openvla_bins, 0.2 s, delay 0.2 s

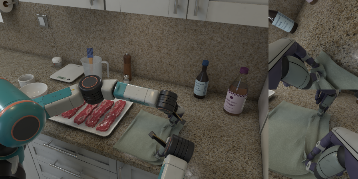R 97 254 863, -43 65 62, 54 -37 76, 0, tips 16 40 122, 21 55 121, 6 36 87, -8 31 78, -18 32 70. L 181 155 1024, -14 74 66, -70 39 -59, 0, tips 16 -40 122, 21 -55 121, 6 -37 87, -9 -32 78, -18 -32 70. Camera 698, 0 -85 -53

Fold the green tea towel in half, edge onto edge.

128 126 126 131 124 135 0 128 128 128 128 128 128 128 128 128 128 128 128 128 128 128 129 126 126 130 126 131 1 128 128 128 128 128 128 128 128 128 128 128 128 128 128 128
